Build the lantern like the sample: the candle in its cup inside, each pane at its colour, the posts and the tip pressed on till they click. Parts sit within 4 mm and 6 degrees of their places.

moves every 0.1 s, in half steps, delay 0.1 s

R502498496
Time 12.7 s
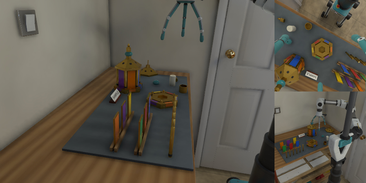C524 R550532486500600500477500403175t500404700i583548700m417548700e608466552

R502496496t500506500i495497500m505497500
Rt500512500i490494500m510494500
R502494496t500511500i490494500m510494500
Rt500511500i491495500m509495500
Rt500511500i490495500m510495500
Rt500511500i491495500m509495500
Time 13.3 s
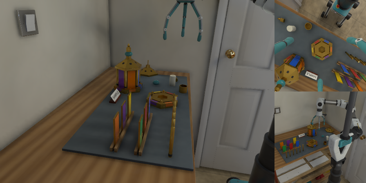C524 R550532485500600500477500403150t500419700i571541700m429541700e608466552

Rt500511500i491495500m509495500
Rt500511500i491494500m509494500
Rt500511500i491494500m509494500
Rt500511500i490494500m510494500
R503496497t500511500i490495500m510495500
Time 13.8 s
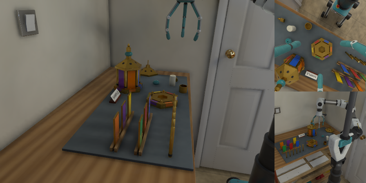C524 R550531485500600500477500403113t500438700i555531700m445531700e608466552

R504496495t500511500i490495500m510495500
Rt500512500i490494500m510494500
Rt500512500i490494500m510494500
Rt500505500i490494500m510494500
Rt500505500i495497500m505497500
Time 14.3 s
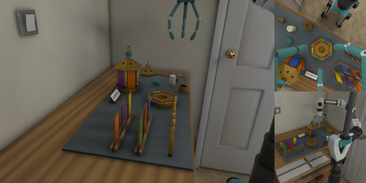C524 R551531485500600500477500403075t500458700i539522700m461522700e608466552

Rt500501500i499500500m501500500
Rt500516497i483490496m517490496 B500500501
Rt500507498i492495498m508495498 B500501507
Rt500517496i478487494m522487494 B500502518
Rt500492502i509505502m491505502 B500504531
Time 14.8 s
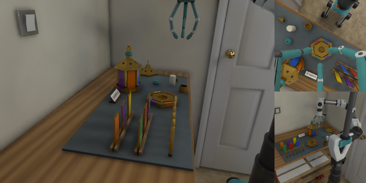C524 R550531484500600500478500403041t500471698i523513697m477513697e608466552

B500505543
B500507554
B500508563
B500509570
B500509575
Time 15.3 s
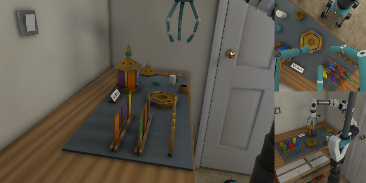C524 R543531462500600500494500400059t500464700i531518699m469518699e588466537

B500509579
B500509580
B499509579
B499509575
B500509570
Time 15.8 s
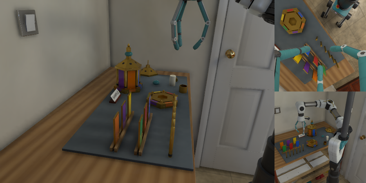C524 R540531422500600500522500402060t500464700i531518699m469518699e563466507

B500508563
B500506554
B500505543
B500504532
B500502519
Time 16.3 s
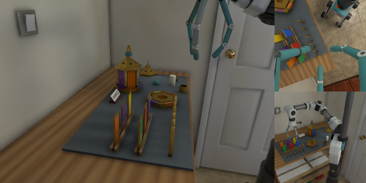C524 R546531391500600500543500410060t500464700i531518699m469518699e549466480

hold
hold
hold
hold
hold
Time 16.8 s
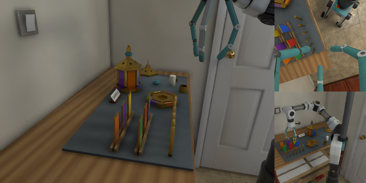C524 R547531388500600500546500411060t500464700i531518699m469518699e548466476

R507494514
R509494535
R512508571
R516530601
R519548623
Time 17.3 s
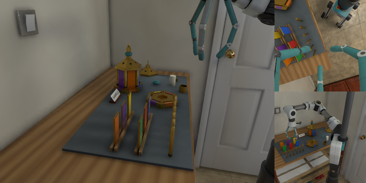C524 R548531392500600500546500411060t500464700i531518699m469518699e548466481

R522558633
R522560633
R522560633
R522560631
R522560631e565554634
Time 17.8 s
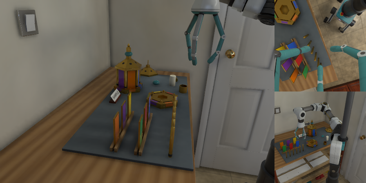C524 R551542418500600499546499411060t500464700i531518699m469518699e553476507

R522560631
R522560633
R523560633
R522560633
R522560633
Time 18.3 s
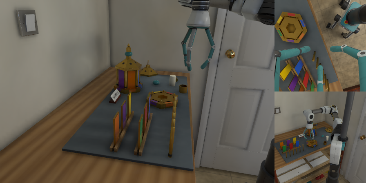C524 R555555445500600499546499411060t500464700i531518699m469518699e568488533

R522560633
R522560633
R522558633
R522558633e659572570
R522558633
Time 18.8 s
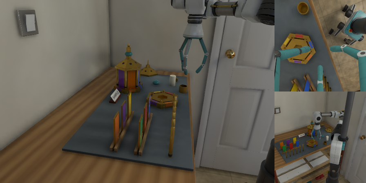C524 R559568472500600499546499411060t500464700i531518699m469518699e594502553

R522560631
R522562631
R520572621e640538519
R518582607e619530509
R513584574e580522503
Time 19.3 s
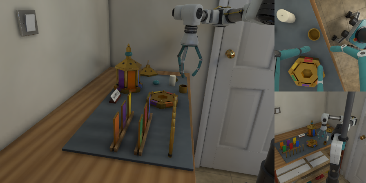C524 R563580499500600499546499411060t500464700i531518699m469518699e625513562

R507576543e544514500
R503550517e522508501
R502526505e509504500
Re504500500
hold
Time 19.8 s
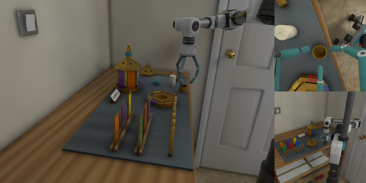C524 R564594509500600500546500411060t500464700i531518699m469518699e635516562

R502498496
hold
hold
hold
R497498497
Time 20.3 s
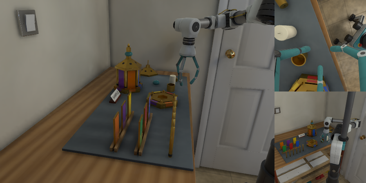C524 R564594509500600500546500411060t500464700i531518699m469518699e635516562

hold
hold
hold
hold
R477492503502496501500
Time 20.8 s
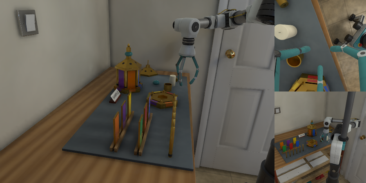C524 R564594509500600500546500411060t500464700i531518699m469518699e635516562

R449488510502492501500
R412480520502486501500
R392482526500482500500e420488493
R402506524499482502500
R429534516499486502500
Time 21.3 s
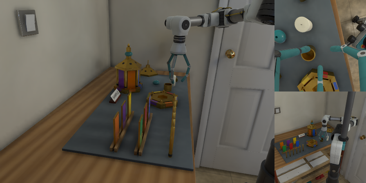C524 R550592512500600500552500415060t500464700i531518699m469518699e626513562

R463550510501490503500
R486548502
R498532499
R503516499
hold
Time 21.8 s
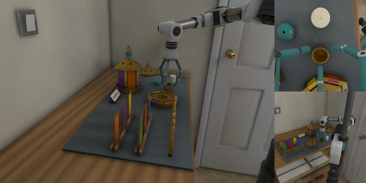C524 R543601514500600500557501418060t500464700i531518699m469518699e618512561

hold
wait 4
R504498500
hold
hold
hold
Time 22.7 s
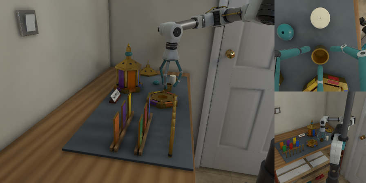C524 R544601514499600500557501418060t500464700i531518699m469518699e618512561

Rt500503500i498499500m502499500
Rt500505500i496498500m504498500
R501498498t500505500i496498500m504498500
Rt500505500i496498500m504498500
Rt500506500i496498500m504498500
R501496498t500506500i496498500m504498500
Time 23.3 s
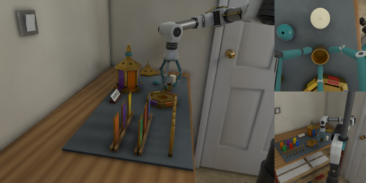C524 R543601514499600500557501418049t500470700i527516699m473516699e618512561

Rt500506500i496498500m504498500
Rt500501500i500499500m504497500
Rt500505498i494496498m506496498
Rt500510496i487492496m512493496
R503494499t500515495i481490494m517490494
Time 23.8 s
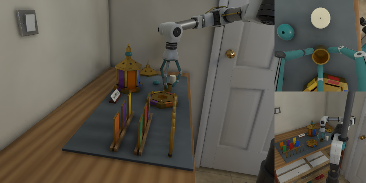C524 R543601514499600500557501418041t500474700i525514699m477514700e618512561

R502474496t500514496
R500450489e502502501
R493426466t500512497i482489494e482496496
R486416439e457494489
R474430407
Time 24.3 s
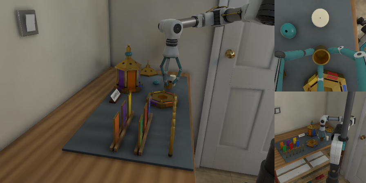C524 R543595513499600500557501418039t500477698i523514699m477514699e618512561

R467456384
R462480371
R461494366
R464506374
R469518389
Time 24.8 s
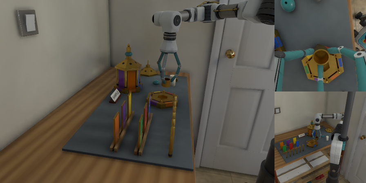C524 R536587491499600501557501418039t500476698i523514699m477514699e598505555

R482532424
R490540458
R500532485
hold
hold
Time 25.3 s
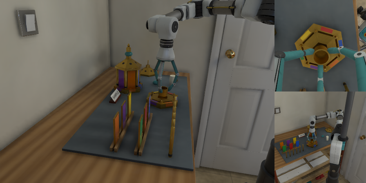C524 R532593476500600501557501418039t500476698i523514699m477514699e583499546

R503500499
hold
Rm518490494
R502498501498500499500
R502500505495500498500
R501502507494500499500
